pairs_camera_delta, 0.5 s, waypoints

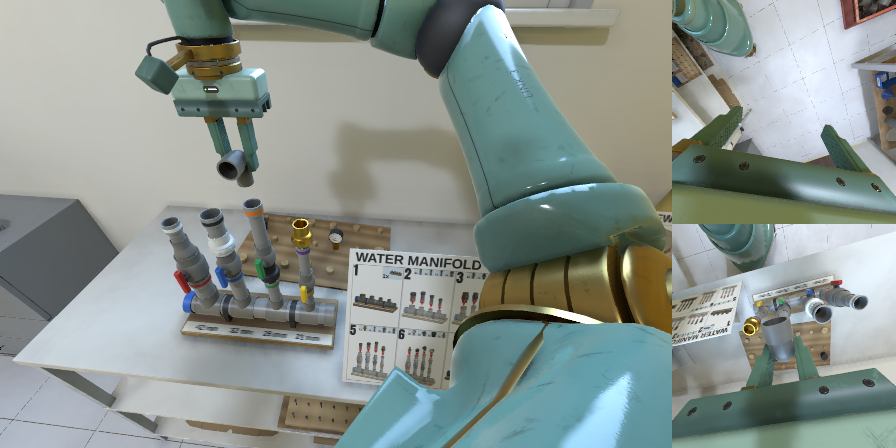R -146 -95 402, 2 76 65, -100 -5 8, 27. L -522 333 -225, 0 77 64, -70 46 -55, 110. Base. Head -46 40. Camera 639, 0 -77 -64

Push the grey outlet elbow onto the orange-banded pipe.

R: position x=+1 y=+9 z=+7 rotation rx=-0.1 ry=-0.2 rz=+0.2 grip=-27 | L: position x=+1 y=-1 z=+1 rotation rx=+0.1 ry=-0.1 rz=+0.1 | base forward=+0 left=+0 turn_left=+0.0
